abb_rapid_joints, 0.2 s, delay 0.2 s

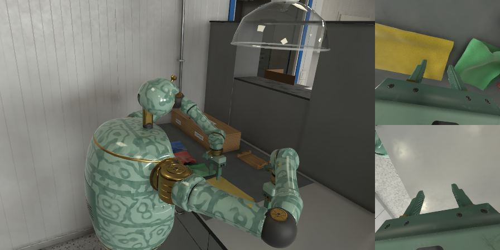R joints 97 70 -78 115 -129 124 -87, 425 -342 1040, -1 0 -100, 100 -1 -1, 68. L joints 121 19 -129 100 -88 65 -126, 476 94 939, 1 -3 -100, -7 100 -3, 52. Torso joints 316. Base. Camera -259 -858 1644, 48 81 -34, 87 -49 5
T_ROB_R: MoveAbsJ [96.6,69.6,-78.4,114.6,-129.0,124.1,-87.4], vmax, fine, tool0;
T_ROB_R: g_MoveTo 68.3;
T_ROB_L: MoveAbsJ [120.5,18.7,-128.9,99.8,-88.0,65.1,-126.0], vmax, fine, tool0;
T_ROB_L: g_MoveTo 52.4;
Set_torso [315.9];
Set_base [0.0,0.0,0.0];

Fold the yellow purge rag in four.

T_ROB_L: MoveAbsJ [118.8,18.6,-129.6,99.4,-89.2,63.5,-125.0], vmax, fine, tool0;
Set_base [0.0,-0.2,0.0];
